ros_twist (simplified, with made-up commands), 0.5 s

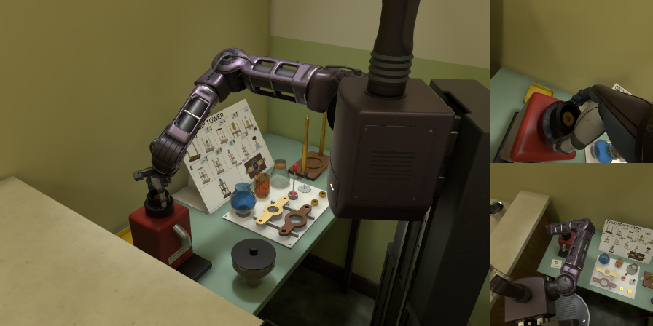R 529 -205 250, -1 1 -100, 55 -84 -1, 64, tips 13 1 104, 20 78 106, 5 78 105, -8 34 55, -18 33 50. Base. Camera 241 658 860, 6 -86 -50, -100 -7 0

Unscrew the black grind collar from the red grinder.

twist: {linear: {x: 0.001, y: 0.000, z: 0.001}, angular: {x: -0.01, y: -0.01, z: -1.61}}
gripper: {position: 0.064}
thumb: {thumb_x: 0.000, thumb_y: 0.000, thumb_z: 0.000}
index: {index_x: 0.000, index_y: 0.000, index_z: 0.000}
middle: {middle_x: 0.000, middle_y: 0.000, middle_z: 0.000}
ring: {ring_x: 0.000, ring_y: 0.000, ring_z: 0.000}
little: {little_x: 0.000, little_y: 0.000, little_z: 0.000}
cmd_vel: {linear: {x: 0.000, y: 0.000}, angular: {z: 0.000}}
